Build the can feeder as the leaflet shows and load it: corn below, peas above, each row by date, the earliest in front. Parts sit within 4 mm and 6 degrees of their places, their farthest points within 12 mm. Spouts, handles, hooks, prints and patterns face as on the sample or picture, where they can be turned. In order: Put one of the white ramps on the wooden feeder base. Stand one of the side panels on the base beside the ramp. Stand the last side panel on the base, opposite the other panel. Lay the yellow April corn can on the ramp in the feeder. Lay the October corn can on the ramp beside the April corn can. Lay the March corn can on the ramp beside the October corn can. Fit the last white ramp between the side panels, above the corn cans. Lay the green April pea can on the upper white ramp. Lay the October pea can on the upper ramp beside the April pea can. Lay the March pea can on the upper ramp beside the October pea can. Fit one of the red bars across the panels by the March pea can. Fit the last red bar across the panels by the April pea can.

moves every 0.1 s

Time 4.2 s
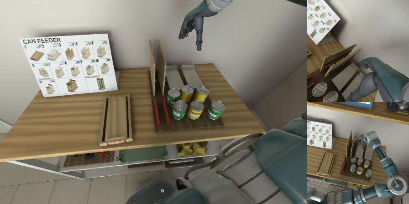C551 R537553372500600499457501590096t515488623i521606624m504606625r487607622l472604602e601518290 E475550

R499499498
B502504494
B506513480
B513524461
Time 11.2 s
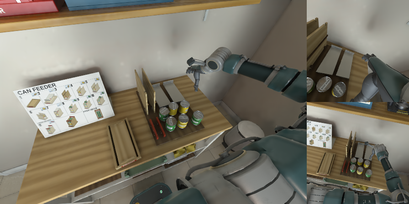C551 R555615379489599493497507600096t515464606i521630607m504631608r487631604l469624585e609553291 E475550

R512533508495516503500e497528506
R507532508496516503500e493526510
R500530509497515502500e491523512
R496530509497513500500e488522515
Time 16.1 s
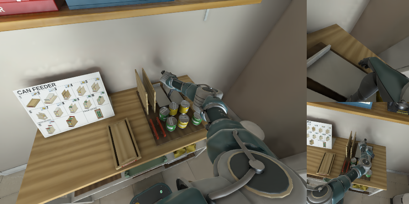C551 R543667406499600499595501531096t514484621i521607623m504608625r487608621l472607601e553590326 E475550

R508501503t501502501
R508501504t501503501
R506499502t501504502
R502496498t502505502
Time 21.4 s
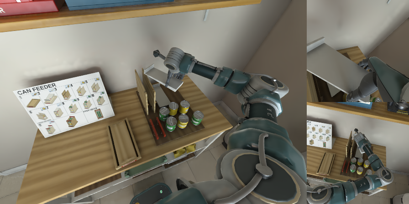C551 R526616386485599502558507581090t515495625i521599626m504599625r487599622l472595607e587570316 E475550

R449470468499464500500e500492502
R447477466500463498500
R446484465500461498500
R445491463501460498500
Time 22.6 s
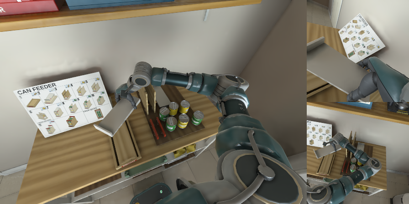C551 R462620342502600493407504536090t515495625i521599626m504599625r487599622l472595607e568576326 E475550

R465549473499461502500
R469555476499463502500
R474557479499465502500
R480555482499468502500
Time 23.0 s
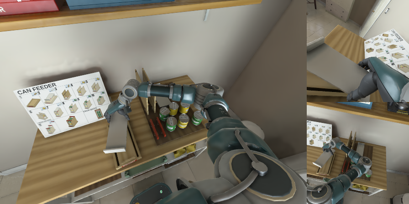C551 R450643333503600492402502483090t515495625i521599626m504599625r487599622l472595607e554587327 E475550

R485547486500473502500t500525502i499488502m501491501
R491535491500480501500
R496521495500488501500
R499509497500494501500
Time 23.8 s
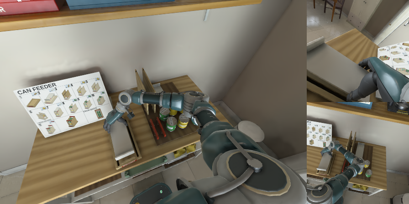C551 R446657330503600493410500457090t515494625i520599626m504599625r487599622l472595607e543596325 E475550

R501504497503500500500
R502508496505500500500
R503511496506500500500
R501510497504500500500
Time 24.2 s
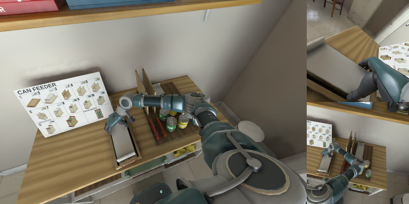C551 R447660329503600499410502457090t515494625i520599626m504599625r487599622l472595607e545597324 E475550

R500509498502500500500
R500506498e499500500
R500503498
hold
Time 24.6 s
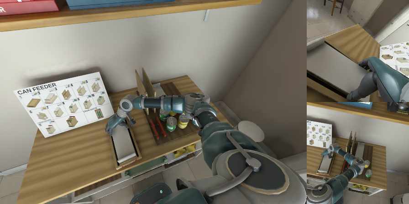C551 R447663329503600501410503457090t515494625i520599626m504599625r487599622l472595607e545597324 E475550

hold
R500500499t500519502i500491502m500493500r501497500
Rt500506501i500497501m500498500r500499500
Rt500499500i500501500m500501500r500501500
Rt500499500i500501500l500501499
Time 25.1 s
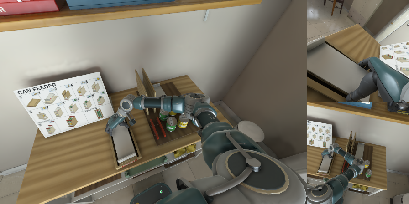C551 R447664329503600501410503457094t515492624i521601626m504600625r487600622l472595607e545597324 E475550

Rt500499500i500501500m500502500r500502500l500502499
Rt500499500i500502500m500503500r500503500l500503499
Rt500496498i500505498m500506499r500507500l500507497
Rt500495498i500505498m500506499r500507499l500506497
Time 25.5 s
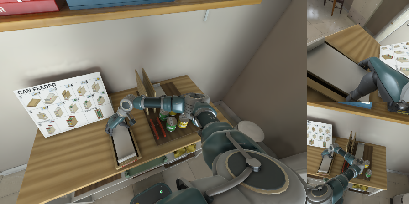C551 R447663329503600501410503457096t515489623i521603625m504605625r487606622l472599605e545597324 E475550

Rl500506497
Rl500505497
Rl500505497
hold
hold
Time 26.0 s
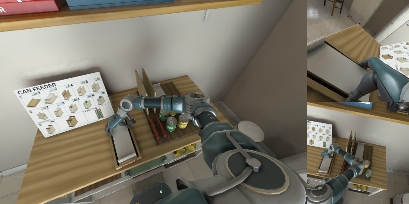C551 R447663329503600501410503457096t515486622i521604625m504608624r487609621l472605602e545597324 E475550

hold
hold
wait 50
R499497499
R500495499
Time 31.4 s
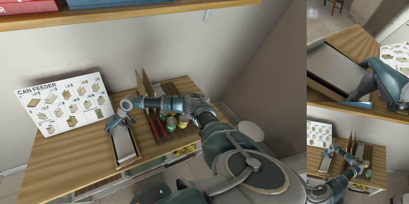C551 R447663329503600501410503457096t515486622i521606624m504608624r487609621l472605602e545597324 E475550

R500489499
R500484499
R499479499
R499477498
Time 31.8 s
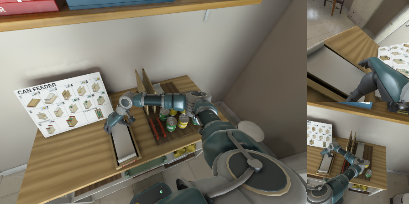C551 R447657329503600501410503457096t515486622i521606624m504608624r487609621l472605602e546595325 E475550

R499480499
R500486498
R500493498
hold
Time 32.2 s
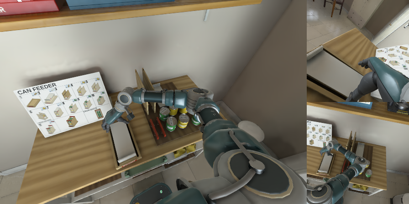C551 R447651329503600501410503457096t515486622i521606624m504608624r487609621l472605602e547592326 E475550

hold
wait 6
Ri501501499r500495501
Rt500501501i502501500m501500501r500472500l501485506
Ri503501500m502499501r501440479l504453502
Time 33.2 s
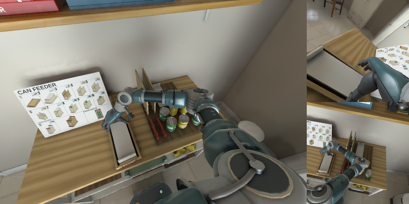C551 R447651329503600501410503457096t515487623i522604625m504608625r487589622l473595607e547592326 E475550

Rt500501501r502441454l506437476
Rr503466449l505454453
Rr502491471l503483460
Rl500499481
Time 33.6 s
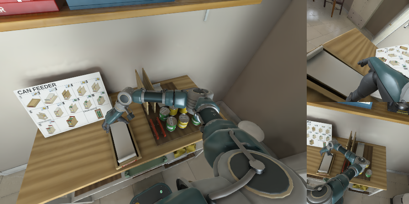C551 R447651329503600501410503457096t515488623i524606624m506607625r490540570l479538565e547592326 E475550

Rr500500498l500501493
R500498501t500509501i500496501m500495500r500500496
R502494505t500514501i500490501m500489500
R506488512t500515501i500488501m500488500
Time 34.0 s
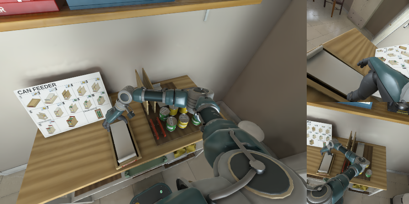C551 R448649331503600501410503457085t516499624i524598626m506599625r490540567l478539560e547592326 E475550

R510480521500501499500t499513500i500488500m501488500
R514472529t499513500i500489500m501488500
R517466536t500514500i500489500m500488500e507478508
R519462540t500514500i500489500m500488500
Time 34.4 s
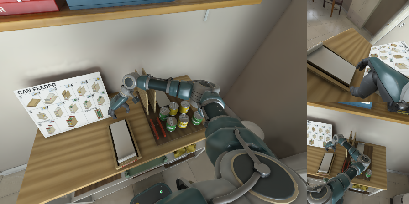C551 R455637345504600501409504458053t515515624i524583626m506584625r490540566l478539560e550585329 E475550

R519461541500501500500i500488500m500488500
R520462541t500502500i500489500m500489500
R521463542500501500500t500501500i500495500m500495500
R522465543500502501500
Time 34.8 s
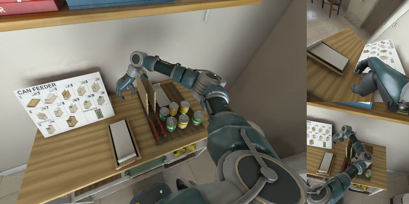C551 R464621363503600500409503460037t515521624i524572626m506572625r490540566l478539560e551577331 E475550

R523468544500502501500t501509499i500496499m500497499r500501498l501500498
R524473544501502500500t500502500i500499500m500499500r500501500l501500500
R523480543501503500500t500505499i500496499m500496499r500500499l500500499
R522488539501503501500t500497500i500501500m500500501r500500501l500500501
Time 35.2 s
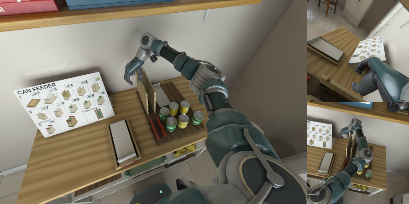C551 R474611383502600500407502463029t515526624i524569625m506570625r490540565l479539559e548570333 E475550

R518496531500502501500m500501500
R513502521500501500500
R507505511
R503505504
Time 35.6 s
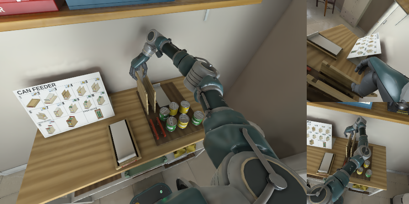C551 R479612391501600500407501464033t515523624i524571625m506571625r490540566l479539560e543568334 E475550

hold
hold
hold
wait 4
R499502498t500503500i500497500m500496500
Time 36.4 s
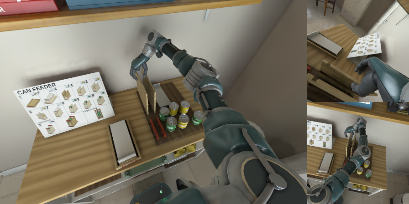C551 R479612392501600500407501465033t515523624i524571625m506571625r490540566l479539560e542568334 E475550

R499506498t500504500i500496500
R499513498i500496500m500495500e497503499
R499517498500501501500i500499500m500499500e497505500
R500518498t500509498i499496499m500496499r500500498l500500498
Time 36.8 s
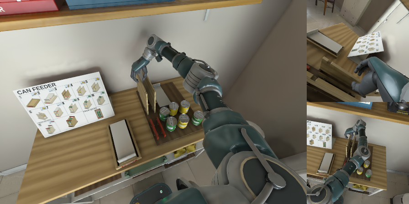C551 R479618392500600500406500465025t515527624i524567625m506567625r490540566l479539560e542570334 E475550

R500517498500500500500t500499500i500501500m500499500r499500500l501500500
R500512498t500506499i500496500m500496499r500500499l500500499
R500506498t500497502i501501501m500501501r500500501l500500501
R500502498t500503500i500499500m500498500r500500499
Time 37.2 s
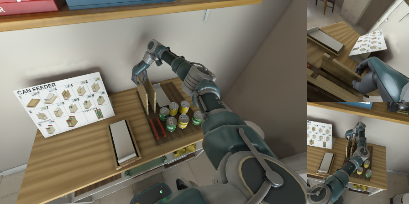C551 R479623392501600500406501465020t515530624i524565625m506564625r490540566l479539559e541572333 E475550

Rt500497501i500501500m500502501r500500501
hold
hold
Rt500505500i500496500m500495500
hold
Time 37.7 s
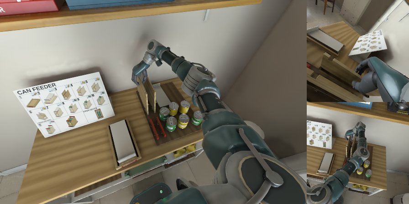C551 R479623392501600500406501465017t515531624i524563625m506563626r490540566l479539560e541573333 E475550

Ri500496500m500494500
Rt500504500i500496500m500495500
Rt500504500i500496500m500495500
Rt500504500i500495500m500494500
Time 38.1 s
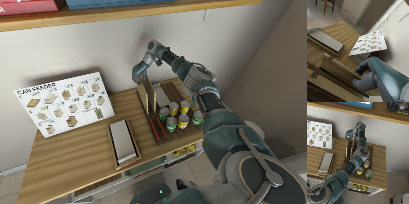C551 R479623392501600500406501465007t515536625i524558625m507557626r490540566l479539560e541573333 E475550

Rt499500500i500495500m500499500
Ri500495500
Rt500503499i500499500m500497499
Rt501511497i499497499m499494498r500500499l500500499
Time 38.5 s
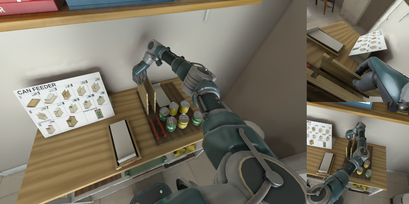C551 R479623392501600500406501465006t515535625i524555626m507556626r490540566l479539560e541573333 E475550

Rt502519494i498494497m499491496r500500497l501500497
Rt502522491i498491496m499489494
R500498498t502521492r500500497l501501497
R500495498r500500497l501500497
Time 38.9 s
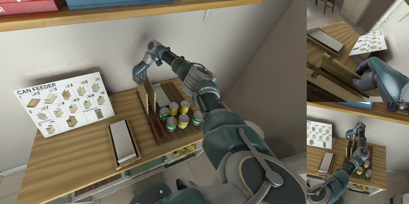C551 R479623392501600500406501465003t515537624i524555625m506555626r490540563l479540556e541573333 E475550

R500488498r500500497l500500498
R499480497r500500497l500500498
R498472495
R495467491r500501497l500501498
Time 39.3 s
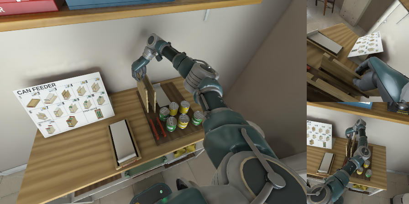C551 R479616391501600500406501465003t515537624i524555625m506555626r490540560l479540554e543570333 E475550

R490466484
R484471474500499500500e511493499
R477479463r499501498l500501499e512497499
R471486454499498500500e510500498
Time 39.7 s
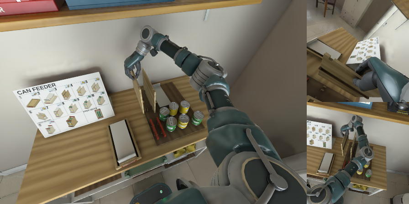C551 R472604381501600500407501464003t515537624i524555625m506555626r490541557l478541552e548567333 E475550

R467492448
R466497446499498500500r500502499l500501499
R466499444499498500500
R467499444499498500500
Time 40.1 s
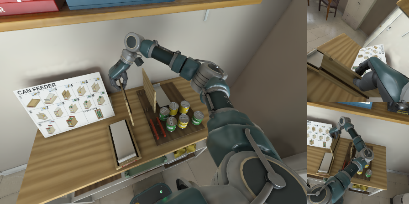C551 R456603356501600499408501461003t515537624i524555625m506555626r490543556l478542551e549569333 E475550

R468499444499498500500e491502501
R468500444e488503501
R469500443499499501500e486504501
R471502444499499501500e483504501
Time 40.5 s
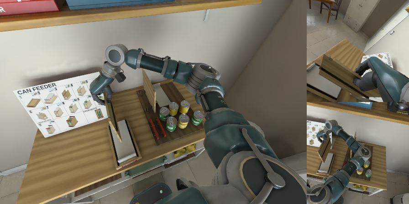C551 R443603332501600498409500459003t515537624i524555625m506555626r490543556l478542551e544570334 E475550

R474504447e482503501
R478507451500499500500
R484510459
R490513467
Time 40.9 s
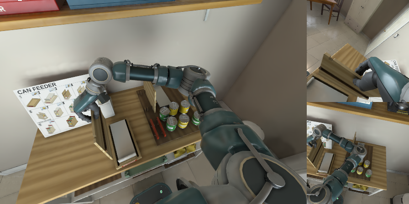C551 R435607314501600498409500458003t515537624i524555625m506555626r490543556l478542551e537572334 E475550

R496514477501500500500
R500513485
R501510491501500500500
R502506496
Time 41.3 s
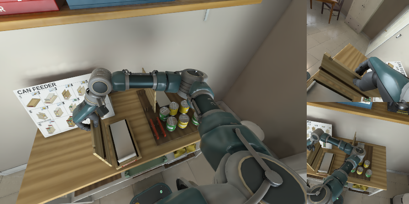C551 R435612308501600500409501458003t515537624i524555625m506555626r490543556l478542551e536575333 E475550

R501503498
hold
hold
hold
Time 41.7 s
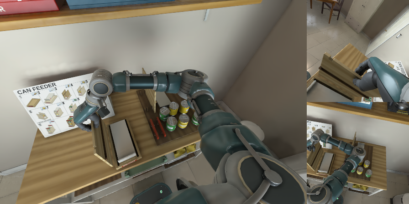C551 R436613308501600500409501458003t515537624i524555625m506555626r490543556l478542551e536575333 E475550

R500499499
R502500499
R504502499
R505504500501499501500
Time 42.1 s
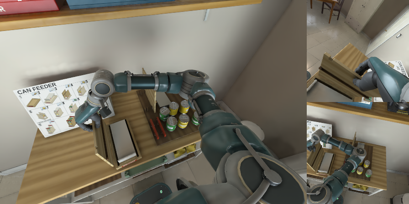C551 R437613308501600499409501458003t515537624i524555625m506555626r490543556l478542551e538576333 E475550

R507504501
R508505501
R507504500
R506504500500499500500
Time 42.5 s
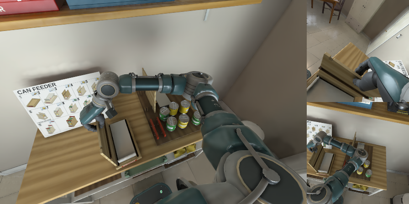C551 R440616309500600500410500457003t515537624i524555625m506555626r490543556l478542551e541577333 E475550

R504503500
R502501499
R501500499
hold
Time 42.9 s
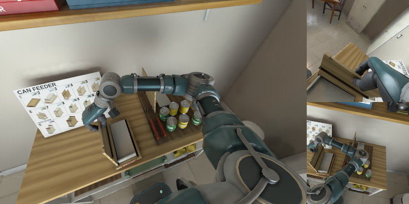C551 R441617310500600500410500457003t515537624i524555625m506555626r490543556l478542551e543578332 E475550

hold
R499499498
hold
R500499499500500501500
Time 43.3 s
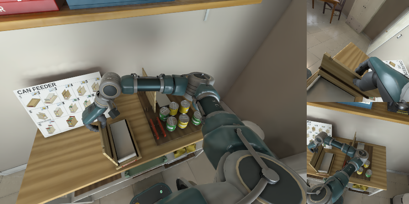C551 R441617310500600500410500457003t515537624i524555625m506555626r490543556l478542551e543578332 E475550

R501500499
R501501499
R500502499
R500503499
